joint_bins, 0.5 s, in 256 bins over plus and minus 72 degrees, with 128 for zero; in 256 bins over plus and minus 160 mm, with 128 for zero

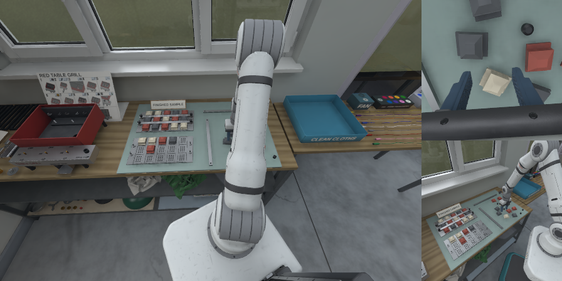R joints 34 39 116 0 27 -8, 442 -258 81, -3 2 -100, -44 -90 0, 53. Torso joints 549. Base. Head -27 52. Camera -9 116 793, 55 -28 -79, -46 -89 0

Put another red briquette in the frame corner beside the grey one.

142 131 126 127 124 115 124 128 128 128 128 128 128
